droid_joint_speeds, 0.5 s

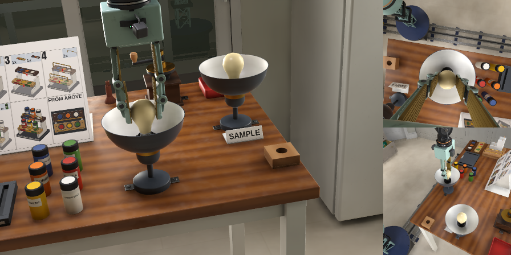R joints 41 33 104 0 43 48, 591 -488 201, 0 0 -100, 100 1 0, 55. Torso joints 158. Camera 651 626 703, -13 -88 -45, -98 18 -7

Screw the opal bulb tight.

[0.00, 0.00, 0.00, -0.01, 0.00, 1.52, 0.72, 0.000]
